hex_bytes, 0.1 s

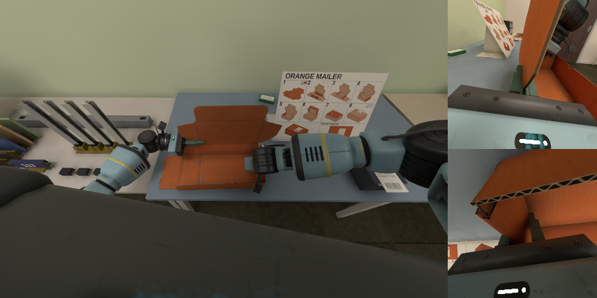R 144 547 300, 14 90 42, -99 13 5, 26. L -89 473 369, 100 0 0, 0 15 -99, 3. Base. Head 10 55. Camera 1338, 0 82 57, 100 0 0

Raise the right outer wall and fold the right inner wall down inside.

7F77F67FC794801802FFF800800800800800800FFB800800800800800
